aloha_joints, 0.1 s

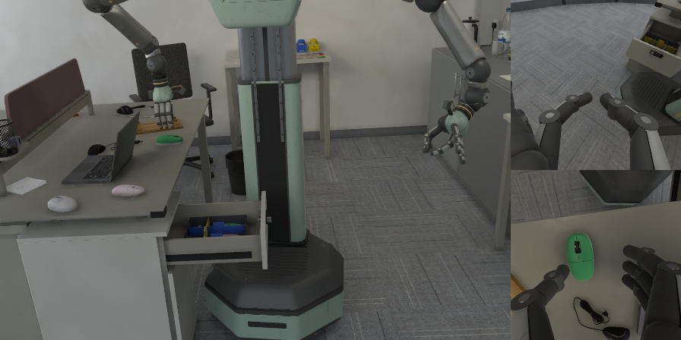R joints -45 77 -89 103 46 -14 66, -180 -430 312, 1 8 -100, 100 9 2, 72, tips 0 -46 145, 23 44 146, 0 44 147, -23 44 147. L joints -49 62 4 65 -35 57 94, 209 537 327, 53 -63 -57, -77 -64 0, 10, tips 0 15 145, 23 -102 129, 0 -12 147, -23 -101 131. Torso joints 810. Base. Camera 1793 284 912, -91 -17 -38, -16 99 -6
[-0.859, 1.079, 0.063, 1.137, -0.616, 0.988, 1.635, 0.08, 0.000, 0.015, 0.145, 0.023, -0.102, 0.129, 0.000, -0.012, 0.147, -0.023, -0.101, 0.131, -0.792, 1.350, -1.545, 1.804, 0.806, -0.238, 1.156, 0.57, 0.000, -0.046, 0.145, 0.023, 0.044, 0.146, 0.000, 0.044, 0.147, -0.023, 0.044, 0.147, 0.810, 0.000, 0.000, 0.000]

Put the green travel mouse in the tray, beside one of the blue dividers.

[-0.863, 1.079, 0.067, 1.140, -0.616, 0.987, 1.636, 0.08, 0.000, 0.015, 0.145, 0.023, -0.102, 0.129, 0.000, -0.013, 0.147, -0.023, -0.103, 0.129, -0.816, 1.313, -1.582, 1.709, 0.855, -0.192, 1.194, 0.58, 0.000, -0.046, 0.145, 0.023, 0.044, 0.146, 0.000, 0.045, 0.147, -0.023, 0.045, 0.147, 0.810, 0.000, 0.000, 0.000]
